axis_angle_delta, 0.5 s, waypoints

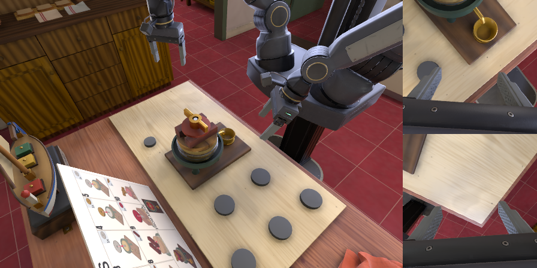R 505 -236 244, -3 -2 -100, 60 -80 -1, 88. L 391 119 147, 29 -26 -92, -68 -74 0, 88. Camera 807 416 640, -36 -57 -74, -82 57 -4

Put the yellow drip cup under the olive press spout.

done
